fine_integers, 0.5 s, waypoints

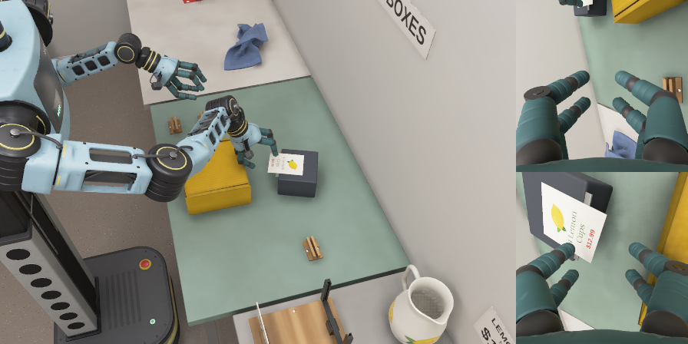R 587 0 97, 46 -2 -89, -89 2 -46, 60, tips 19 -38 131, 19 38 131, -19 38 130, -19 -38 131. L 448 214 201, 77 -29 -57, -53 20 -82, 28, tips 19 22 131, 19 -22 131, -19 -22 131, -19 22 131. Base. Camera 349 -856 1107, 16 61 -78, 97 -26 0
58712,30,9667,-19316,19792,-4913,5989,1885,-3798,13087,1857,3811,13076,-1857,3820,13038,-1857,-3840,13077,44801,21413,20113,-13578,19754,-10341,2788,1872,2216,13056,1857,-2192,13070,-1857,-2227,13076,-1857,2157,13079,0,0,0

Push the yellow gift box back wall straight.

55961,24,9621,-19301,19811,-4875,6055,1885,-3817,13088,1857,3904,13076,-1857,3777,13040,-1857,-3796,13080,44793,21431,20114,-13539,19766,-10329,2791,1873,2219,13053,1857,-2200,13065,-1857,-2234,13071,-1857,2162,13073,63,-24,-2
